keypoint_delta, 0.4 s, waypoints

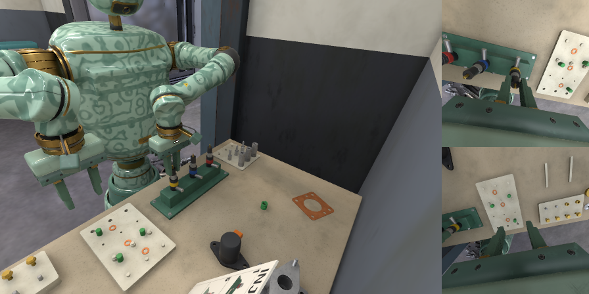R -267 336 329, 0 100 0, -63 0 -78, 45. L -124 407 521, 0 100 0, -63 0 -78, 19. Base. Camera 543, 3 52 85, 100 -6 0

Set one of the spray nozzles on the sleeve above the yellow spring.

R500500501500501499500501500 L500495500492499491509499511 B500500500
